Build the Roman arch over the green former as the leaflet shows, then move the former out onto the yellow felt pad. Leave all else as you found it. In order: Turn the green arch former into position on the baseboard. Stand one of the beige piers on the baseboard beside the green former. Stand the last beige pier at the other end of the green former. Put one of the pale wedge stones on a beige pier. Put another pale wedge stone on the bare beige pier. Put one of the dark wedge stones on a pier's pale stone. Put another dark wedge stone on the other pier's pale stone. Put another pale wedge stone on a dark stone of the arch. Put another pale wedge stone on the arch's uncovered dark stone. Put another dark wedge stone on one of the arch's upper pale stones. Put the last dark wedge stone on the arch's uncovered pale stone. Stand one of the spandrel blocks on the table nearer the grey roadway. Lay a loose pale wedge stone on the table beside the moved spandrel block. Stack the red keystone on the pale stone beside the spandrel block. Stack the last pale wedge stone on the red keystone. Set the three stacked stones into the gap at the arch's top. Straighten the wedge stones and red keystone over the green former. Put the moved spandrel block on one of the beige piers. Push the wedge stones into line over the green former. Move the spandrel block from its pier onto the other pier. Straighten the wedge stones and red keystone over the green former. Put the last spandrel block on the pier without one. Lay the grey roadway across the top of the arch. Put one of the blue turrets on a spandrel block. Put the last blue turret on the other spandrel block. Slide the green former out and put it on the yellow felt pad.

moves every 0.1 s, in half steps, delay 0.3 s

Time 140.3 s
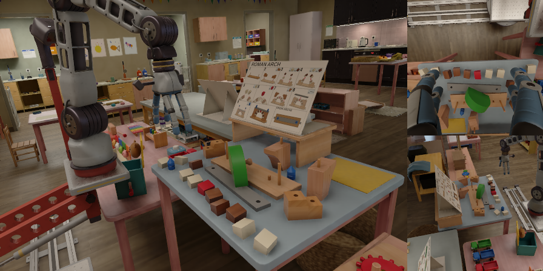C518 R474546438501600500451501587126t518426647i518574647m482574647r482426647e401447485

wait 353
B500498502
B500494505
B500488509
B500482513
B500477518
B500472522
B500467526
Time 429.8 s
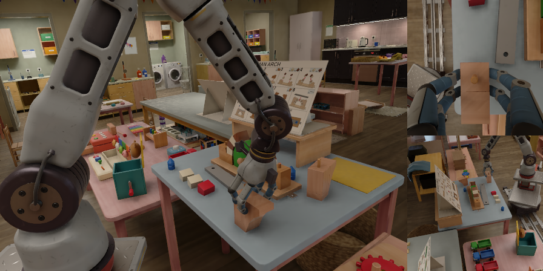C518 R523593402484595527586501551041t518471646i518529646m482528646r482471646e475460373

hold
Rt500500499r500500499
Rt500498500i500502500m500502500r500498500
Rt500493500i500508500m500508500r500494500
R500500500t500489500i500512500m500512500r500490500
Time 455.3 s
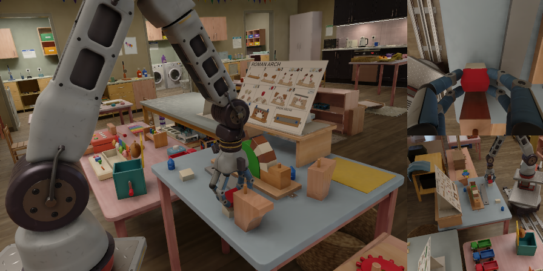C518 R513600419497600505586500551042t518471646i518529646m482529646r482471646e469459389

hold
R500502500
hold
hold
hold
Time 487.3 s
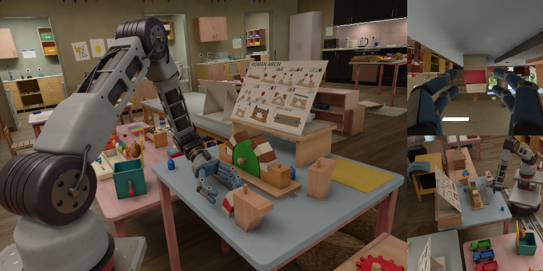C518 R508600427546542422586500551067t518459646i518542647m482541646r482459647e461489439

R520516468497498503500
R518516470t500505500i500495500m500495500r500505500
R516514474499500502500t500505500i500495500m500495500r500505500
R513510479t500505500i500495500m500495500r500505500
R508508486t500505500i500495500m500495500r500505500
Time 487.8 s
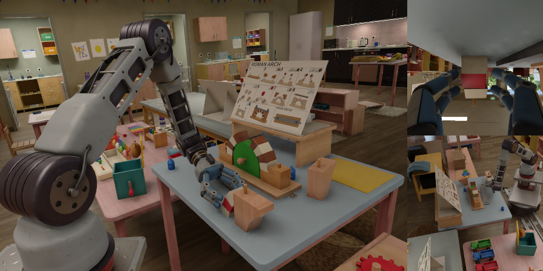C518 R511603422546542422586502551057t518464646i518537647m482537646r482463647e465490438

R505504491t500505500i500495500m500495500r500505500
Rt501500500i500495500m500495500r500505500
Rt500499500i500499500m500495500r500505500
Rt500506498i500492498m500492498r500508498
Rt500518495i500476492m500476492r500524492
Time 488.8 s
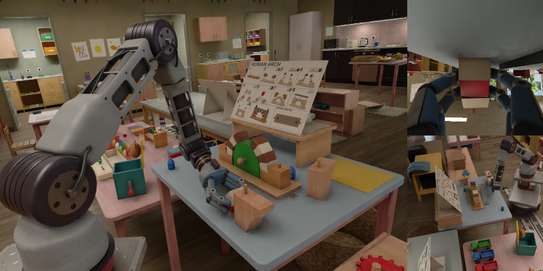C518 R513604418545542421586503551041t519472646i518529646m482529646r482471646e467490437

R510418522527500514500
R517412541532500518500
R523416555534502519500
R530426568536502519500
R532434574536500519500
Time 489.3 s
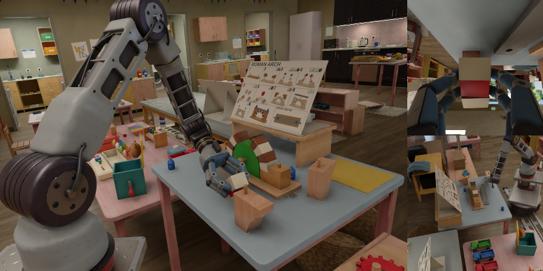C518 R515588423541559430585502552041t519472646i518529646m482528646r482471646e462473423

R534444579536500519500
R535450584536500519500
R537454586536502519500
R537458586536502519500
R538460587536500519500
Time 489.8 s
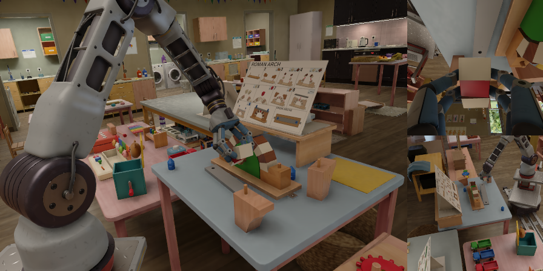C518 R523573443528584453585501552041t519472646i518529646m482528646r482471646e460465411

R538464587536500519500
R538472587535500521500
R537484584533502521500
R530504572530502518500
R523524555525502514500
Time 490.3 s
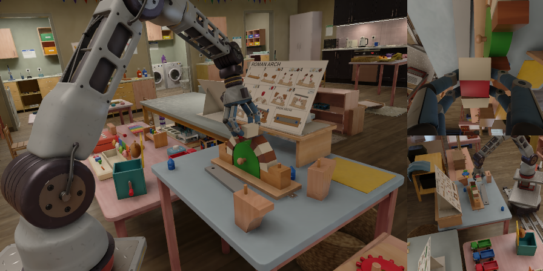C518 R533562469509598484586500552041t519472646i518529646m482528646r482471646e467468412

R514532529518500510500
R505530510511500505500
R499518502
R500510500
hold
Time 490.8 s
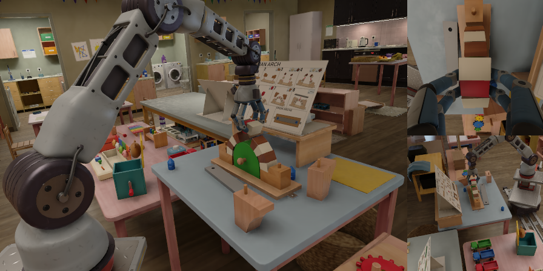C518 R536567479500600500586500551041t519472646i518529646m482528646r482471646e474475414

hold
hold
hold
hold
hold
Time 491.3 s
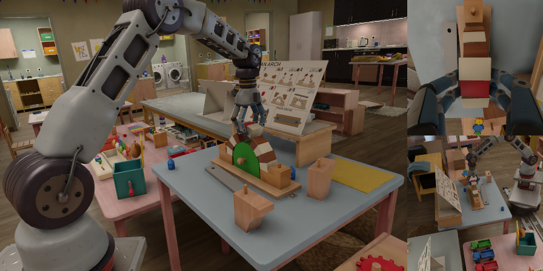C518 R537568479500600501586500551041t519472646i518529646m482528646r482471646e474475415

hold
hold
hold
hold
hold
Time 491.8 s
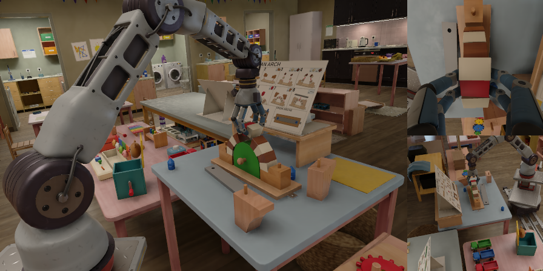C518 R536568479500600501586500551041t519472646i518529646m482528646r482471646e474475415

hold
hold
R499508502502498499500
R498516501505498497500
R498518499
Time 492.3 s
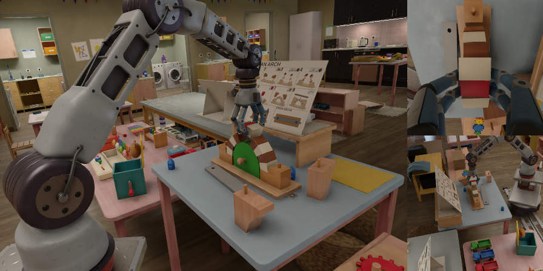C518 R536568479500600501586500551041t519472646i518529646m482528646r482471646e474475415

R500516500
R500512500
R500510500
R500506500
R500506500
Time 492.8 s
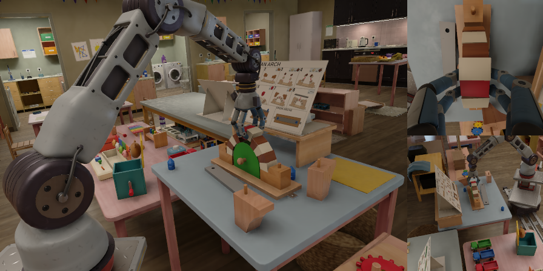C518 R536572479501600503586498552041t519472646i518529646m482528646r482471646e475475414

hold
hold
hold
hold
hold
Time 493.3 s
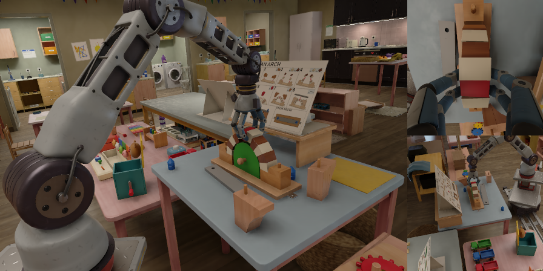C518 R536573479501600503586498552041t519472646i518529646m482528646r482471646e475475415

hold
hold
hold
hold
hold
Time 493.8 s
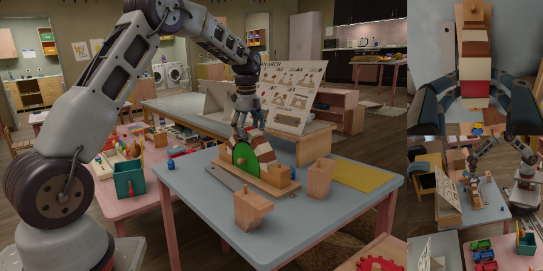C518 R536573479501600503586498552041t519472646i518529646m482528646r482471646e475475415

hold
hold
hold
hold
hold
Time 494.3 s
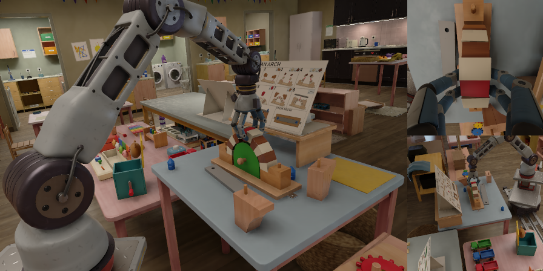C518 R536573479501600503586498552041t519472646i518529646m482528646r482471646e475475415

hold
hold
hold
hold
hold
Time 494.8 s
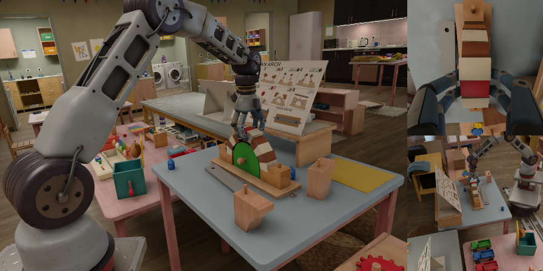C518 R536573479501600503586498552041t519472646i518529646m482528646r482471646e475475415

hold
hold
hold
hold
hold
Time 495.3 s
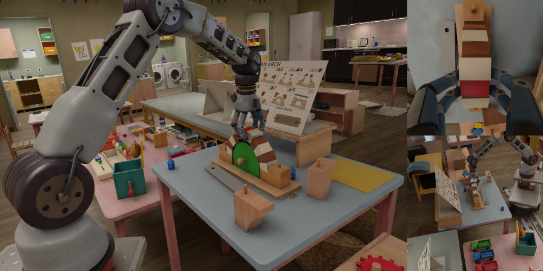C518 R536573479501600503586498552041t519472646i518529646m482528646r482471646e475475415

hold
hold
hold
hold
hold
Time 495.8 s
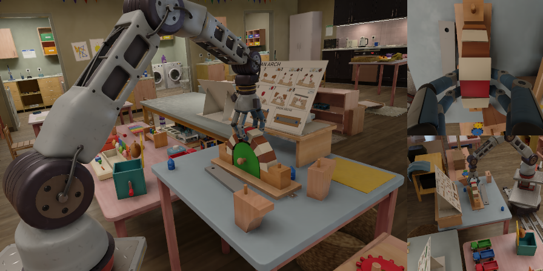C518 R536573479501600503586498552041t519472646i518529646m482528646r482471646e475475415

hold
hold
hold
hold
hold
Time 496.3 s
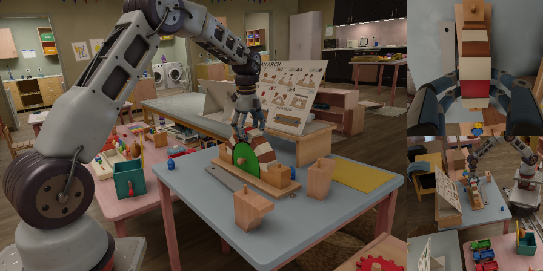C518 R536573479501600503586498552041t519472646i518529646m482528646r482471646e475475415

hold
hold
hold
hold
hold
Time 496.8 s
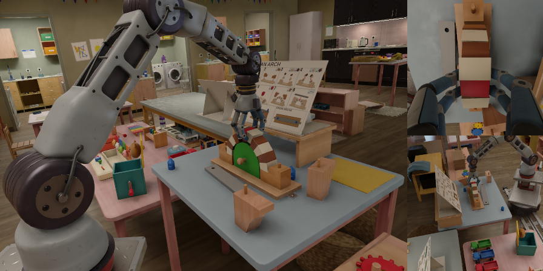C518 R536573479501600503586498552041t519472646i518529646m482528646r482471646e475475415

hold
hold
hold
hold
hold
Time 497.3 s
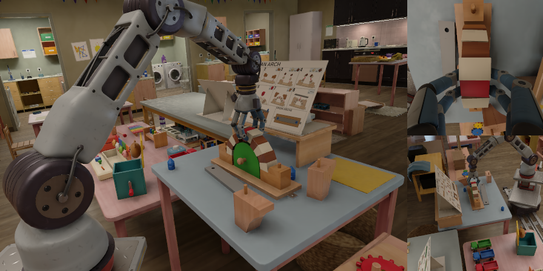C518 R536573479501600503586498552041t519472646i518529646m482528646r482471646e475475415

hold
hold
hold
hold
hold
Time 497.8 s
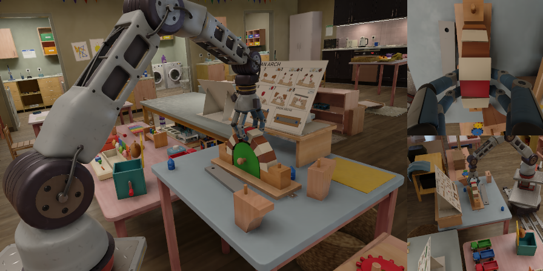C518 R536573479501600503586498552041t519472646i518529646m482528646r482471646e475475415

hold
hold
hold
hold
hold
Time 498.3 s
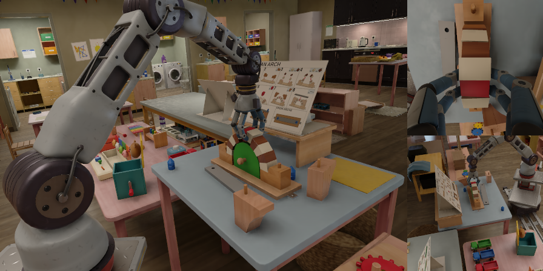C518 R536573479501600503586498552041t519472646i518529646m482528646r482471646e475475415

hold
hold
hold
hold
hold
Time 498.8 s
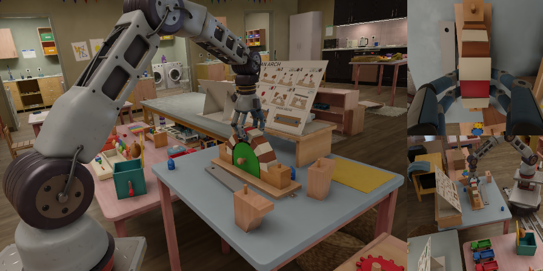C518 R536573479501600503586498552041t519472646i518529646m482528646r482471646e475475415

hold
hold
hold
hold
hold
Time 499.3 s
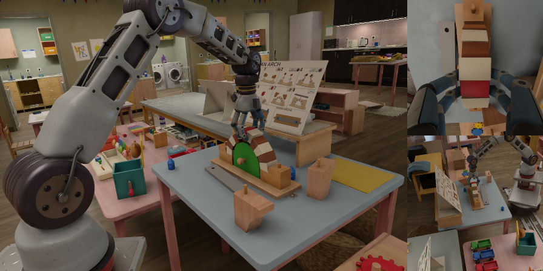C518 R536573479501600503586498552041t519472646i518529646m482528646r482471646e475475415

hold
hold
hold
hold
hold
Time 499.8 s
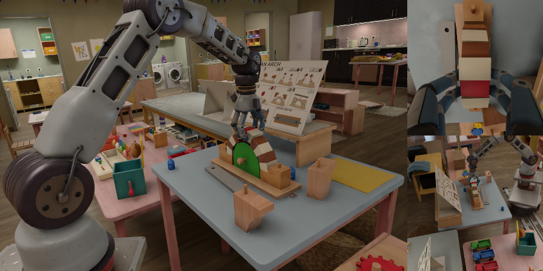C518 R536573479501600503586498552041t519472646i518529646m482528646r482471646e475475415

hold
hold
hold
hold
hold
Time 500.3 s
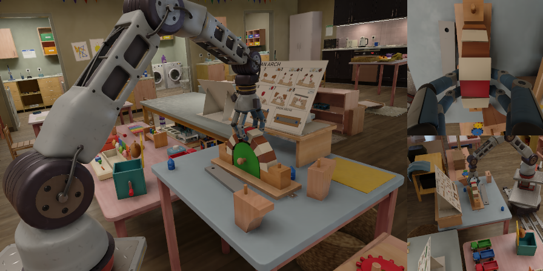C518 R536573479501600503586498552041t519472646i518529646m482528646r482471646e475475415

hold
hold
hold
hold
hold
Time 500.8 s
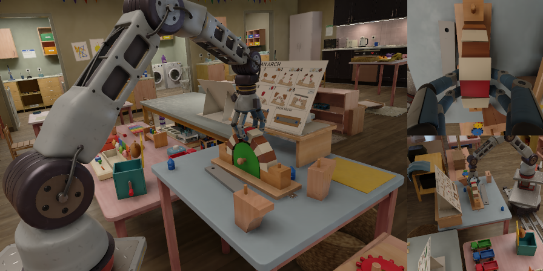C518 R536573479501600503586498552041t519472646i518529646m482528646r482471646e475475415

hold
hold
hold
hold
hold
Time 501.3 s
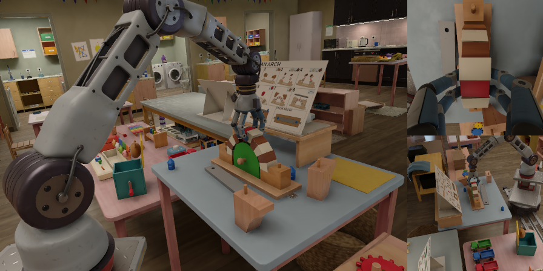C518 R536573479501600503586498552041t519472646i518529646m482528646r482471646e475475415

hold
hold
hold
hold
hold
